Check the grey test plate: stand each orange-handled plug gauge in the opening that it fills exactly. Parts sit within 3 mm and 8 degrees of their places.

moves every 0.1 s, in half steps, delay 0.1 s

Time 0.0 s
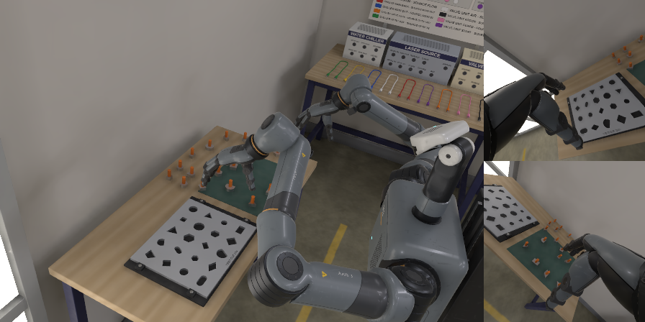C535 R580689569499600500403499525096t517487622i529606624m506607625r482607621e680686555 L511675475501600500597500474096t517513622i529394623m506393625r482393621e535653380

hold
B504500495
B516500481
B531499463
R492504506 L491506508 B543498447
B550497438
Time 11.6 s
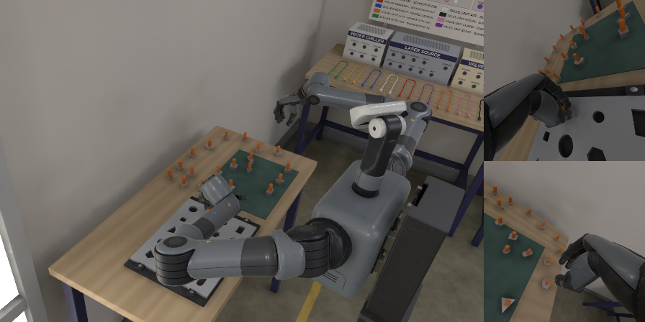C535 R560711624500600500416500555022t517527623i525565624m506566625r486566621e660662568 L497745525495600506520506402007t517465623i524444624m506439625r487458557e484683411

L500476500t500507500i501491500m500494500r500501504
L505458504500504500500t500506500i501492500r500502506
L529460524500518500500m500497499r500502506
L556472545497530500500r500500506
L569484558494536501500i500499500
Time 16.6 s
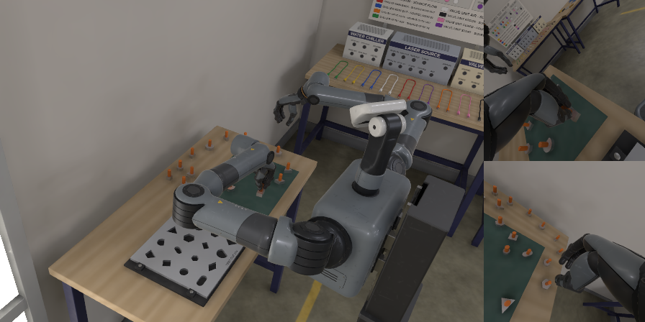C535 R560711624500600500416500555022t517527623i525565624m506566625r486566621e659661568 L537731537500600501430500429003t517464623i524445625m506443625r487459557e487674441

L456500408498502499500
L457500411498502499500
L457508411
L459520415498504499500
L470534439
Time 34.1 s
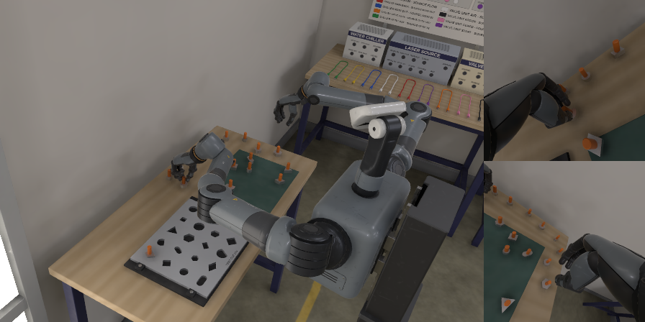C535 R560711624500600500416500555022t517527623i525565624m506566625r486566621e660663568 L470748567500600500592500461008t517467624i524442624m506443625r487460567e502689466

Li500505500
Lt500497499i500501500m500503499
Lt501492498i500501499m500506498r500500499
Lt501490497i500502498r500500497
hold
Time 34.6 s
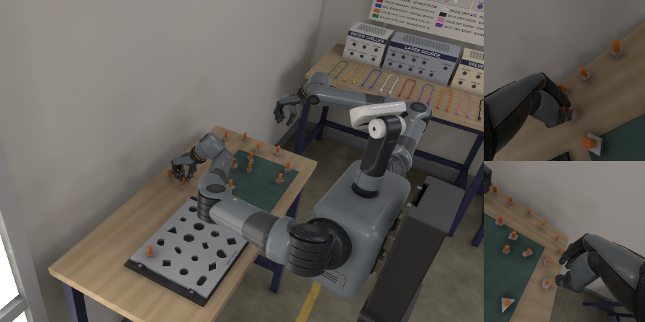C535 R560711624500600500416500555022t517527623i525565624m506566625r486566621e660663568 L470748567500600500592500461005t517465624i524444624m506444625r487460566e502689466

L500490500i500503499r500500497
L500470500r500500497
L498452496498514499500i500504499r500500497e483472483
L499440486498536499500e463464457
L497442472500550500500t500492498m500505498r500500497e451470437
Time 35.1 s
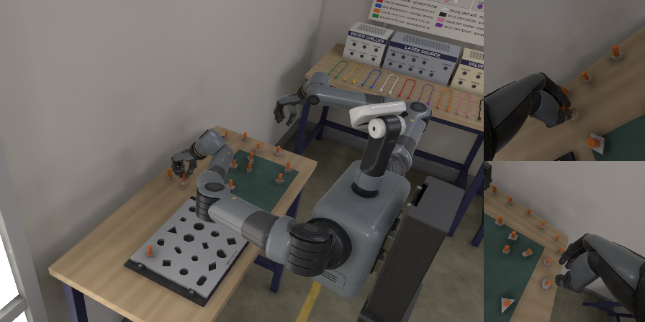C535 R560711624500600500416500555022t517527623i525565624m506566625r486566621e660662568 L470739566500600500586500450004t517464623i524444624m506444625r487460561e497684462

L495456455500554500500t500491497i500505498m500506497e449476423
L494470441498556499500t500489497r500499497
L493482435500556497500
L493492432500556497500
L494500431498554499500r500499499
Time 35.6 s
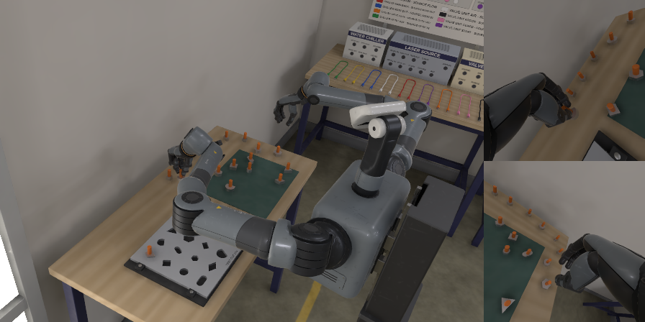C535 R560711624500600500416500555022t517527623i525565624m506566625r486566621e659662568 L468731551499600500550500413003t517464624i524444624m506444625r487459558e486680438

L494500431498554499500
L491500431500556497500
L491500431500556497500
L491502431498554499500
L491502431498554499500
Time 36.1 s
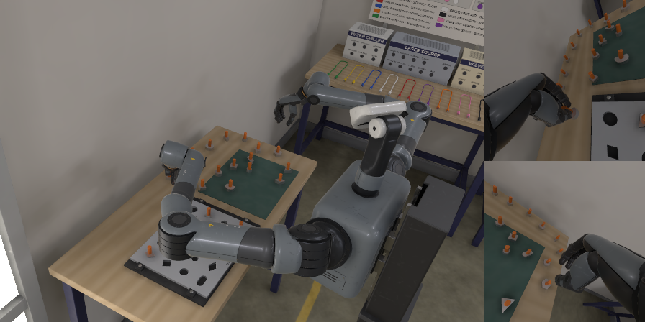C535 R560711624500600500416500555022t517527623i525565624m506566625r486566621e660662568 L466731534499600500505500400003t517464624i524444624m506444625r487458557e483678420

L494500431497556497500
L494500431497556497500
L493500432498556499500e502504478
L493500432500556497500e502502481
L491500431500556497500
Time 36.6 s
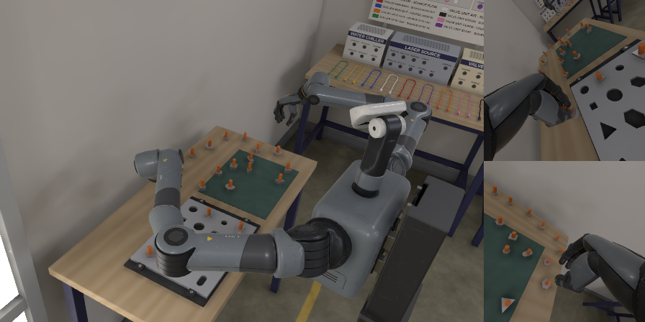C535 R560711624500600500416500555022t517527623i525565624m506566625r486566621e660662568 L464731514499600501450500414003t517464624i524444624m506444625r487458557e484679413

L494502431497556497500
L494502431497556497500
L493506432498556499500
L495514434498554499500
L494524444497552500500
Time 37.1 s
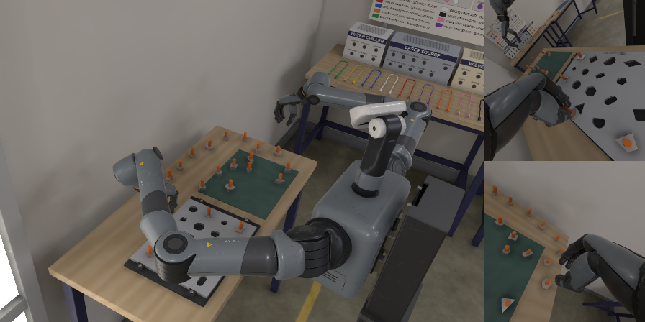C535 R560711624500600500416500555022t517527623i525565624m506566625r486566621e660662568 L463732497500600501416500446003t517464624i524444624m506444625r487458557e484682411

L496538461497548500500e499508517
L499542479497534497500
L501530493
L500518497
L500510497499500502500
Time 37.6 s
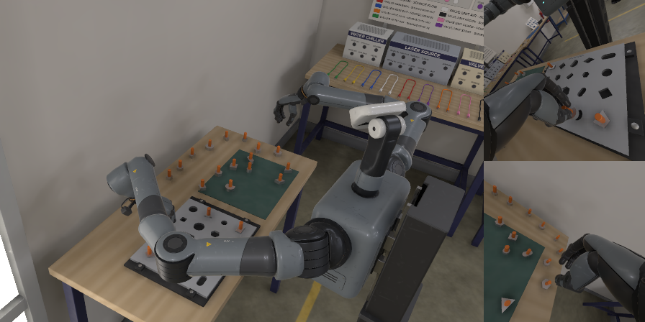C535 R560711624500600500416500555022t517527623i525565624m506566625r486566621e660663568 L462741490501600500404501473003t517464624i524444624m506444625r487458557e484684414

L501506498
hold
hold
hold
L501500498504506498500
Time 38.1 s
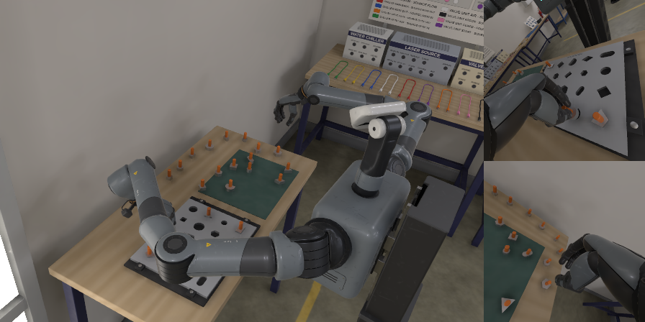C535 R560711624500600500416500555022t517527623i525565624m506566625r486566621e660663568 L462742490500600500404500473003t517464624i524444624m506444625r487458557e484685414

L501502496508516494500
L499506494508518494500t501490497m500507497r500499499
L500510497
L503512500
L501512498
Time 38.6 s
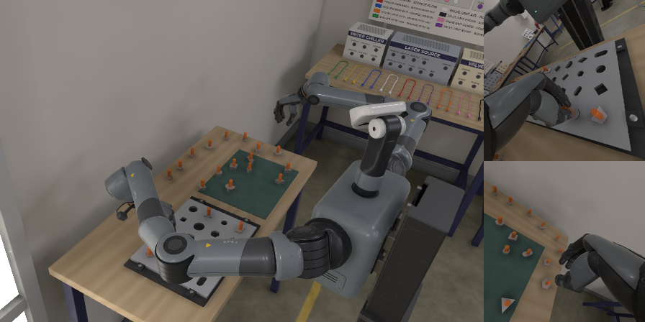C535 R560711624500600500416500555022t517527623i525565624m506566625r486566621e660663568 L462744489504600504402504483003t517464624i524444624m506444625r486457556e484687415

L500510500
L500506500
hold
hold
Ri500502501
Rt500493502i501510503m500504501r500497498
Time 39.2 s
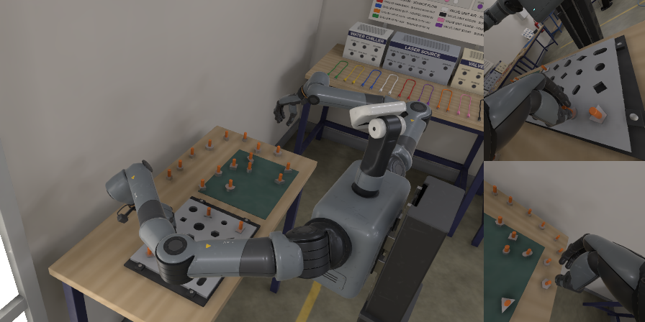C535 R560711624500600500416500555023t517527623i525566625m506566625r486566621e660663568 L462745489503600504402504483003t517464624i524444624m506444625r486457556e484687415

Rt499479502i502520502m500517502r501484488
Rt500469500i503531499m500527502r502473468
Rt500469497i503530497m500530500r501479456
Rt501478497m500525498r500491461
Rr499502480
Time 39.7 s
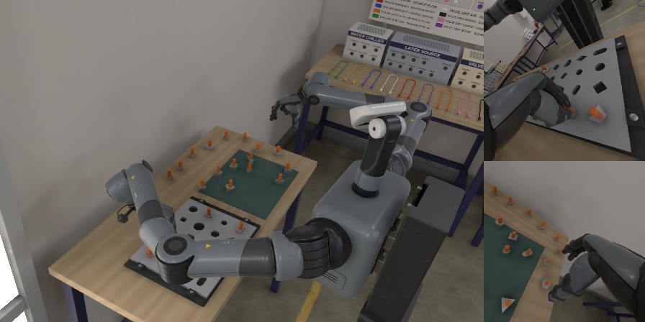C535 R560711624500600500416500555094t517491623i529604624m506600626r487539575e660663568 L462745489503600504402504482003t517464624i524444624m506444625r486457556e484687415

Rt500496499m500507498r500501492
Ri500501500m500502499r500500497
hold
hold
R501516506t500507502i500498501m500498500 Lt500492497i500503499
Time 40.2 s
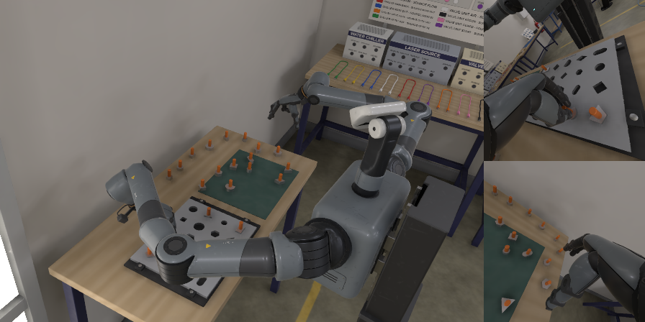C535 R560711624500600500416500555096t517487622i529606623m506607625r487540567e660663568 L462745489503600504402504482003t517464624i524444624m506444625r486457556e484687415

R503534513t500514502i499493502m500493500 Lt500497499i500501500m500503499
R504554521t500517501i499489501m500488500 L500498500t500501500i500499500m500499500
R503570528t500513500i499488500m500488500 L500496500t500501500i500499500
R503580531t500510500i499490500m500488500 Lt500501500i500498500m500498500
R503578531t500512500i499489500m500488500 L500492500t500502500i500498500m500498500
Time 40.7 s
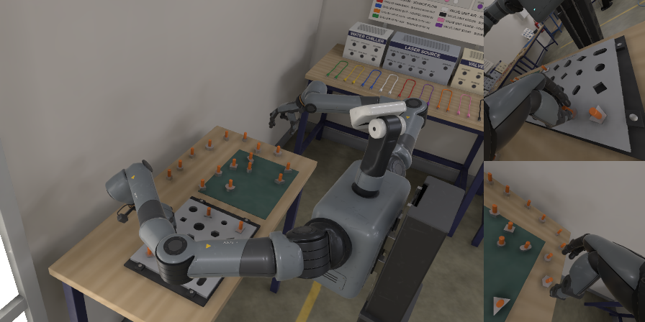C535 R560726630501600499416501555069t517506624i528592625m506592625r487540567e655658570 L462745489503600504402504482008t517467624i524443624m506442625r486457556e484687415

R503564525502498501500t500515500i499488500m500488500 L500476500t500504500i500496500m500495500r500500501
R503548518t500514500i499490500m500488500 L498458499500498500500t500507500i501493500m500492500r500501505
R502528510t500510500i499489500m500488500 L493450487498478499500t500505500
R500514503t500508500i499488500m500488500 L489450473498456499500i500495501r500501505e503472446
Rt500502500i499488500m500489500 L484458459498446499500r500501505e511466424
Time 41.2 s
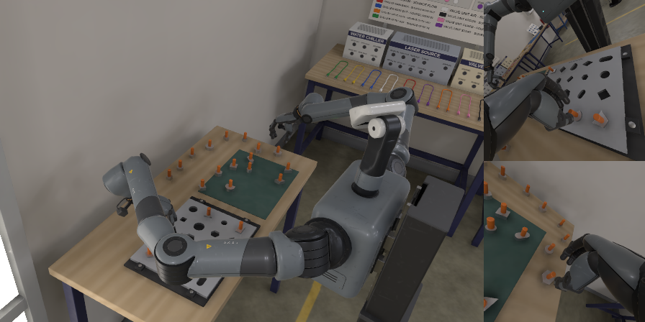C535 R561738634500600500416500554033t517524624i526574625m506573625r487540567e646652571 L461735486503600503406504466022t517473624i525435625m506434625r487458561e485682408

R500500497t500502500i499494500m500495500 L479464452498442499500i500499500m500500499r500501505
Rt500501499i500498499 L476472450498442499500r500501504
R499500502t500509498i500496499m500496499r500500498 L475474449498442499500
Rt500501500i500498500m500499500r500501500 L475478446498442499500
Rt500505499i500496500m500496499r500500499 L475480446498442499500
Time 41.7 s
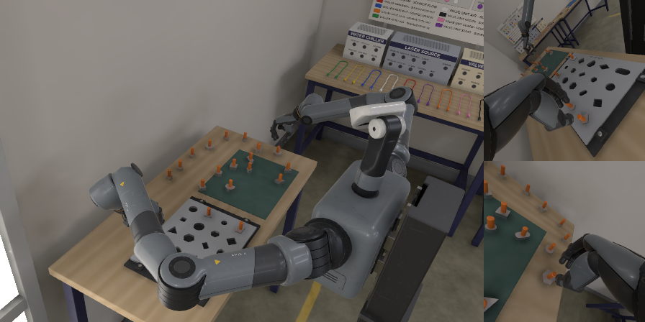C535 R561739634500600500416500554018t517531623i525565624m506566624r487540566e645652571 L454726473502600502438503422022t517473624i525434625m506434624r487460566e491674387

Rt500497501i500501500m500501500r500500501 L475480446498442499500
L475480446500442500500
L475480446500442500500
L476480444498442499500
L476480444498442499500
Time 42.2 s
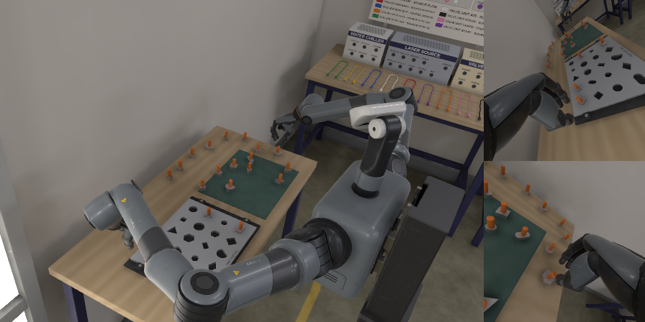C535 R561738634500600500416500554022t517528624i525566624m506566624r487540567e645652571 L446721456502600502495502400022t517473624i525434625m506434624r487460566e503664371

L475480446499442502500
L476480447499442502500
L476478447500442500500
L476480447498442499500
L476480447497442500500
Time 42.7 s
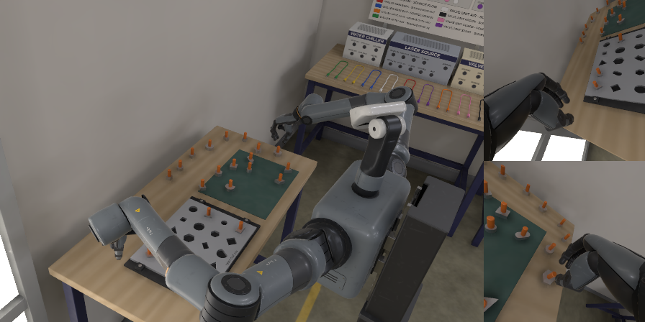C535 R561738634500600500416500554022t517528624i525566624m506566624r487540567e645652571 L440716443501600501544500410022t517473624i525434625m506434624r487460566e516654363

L476480447499442502500
L476480447499442502500
L478482454499448502500
L482486462500458500500
L489492478500476500500
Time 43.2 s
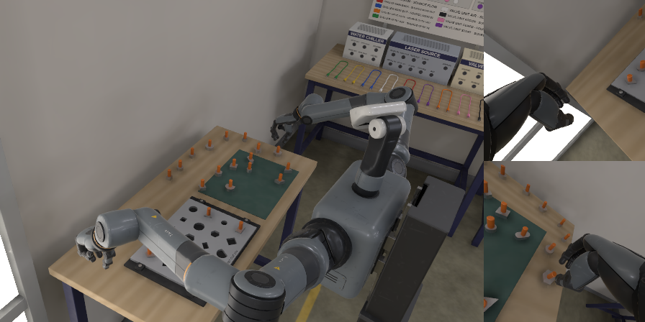C535 R561738634500600500416500554022t517528624i525566624m506566624r487540567e645652571 L434711430500600500582500442022t517473624i525434625m506434624r487460566e524648361

R500500500
hold
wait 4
L500502500
hold
hold
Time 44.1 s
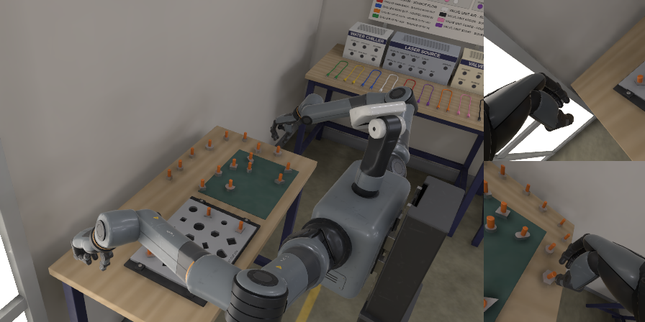C535 R561738634500600500416500554022t517528624i525566624m506566624r487540567e646652571 L433711429500600500584500445022t517473624i525434625m506434624r487460566e524648361

hold
R503516497
R502534494t500502500i500498500m500498500
R501542496t500503499i500499500m500499500
R498538499t500507498i500498499m500497499r500500498
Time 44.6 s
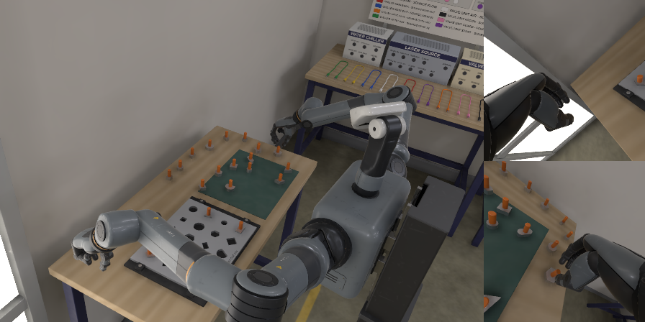C535 R561744633500600500416500554020t517529623i525565624m506565624r487540567e642651572 L434711429500600500584500445022t517473624i525434625m506434624r487460566e524648361

R498526499t500504500i500497500m500496500r500500501
R500512500r500500501
R502504501i500498501m500497501r500500501
Rt500503500i500496500m500496500 L503498500
Ri500496500m500495500
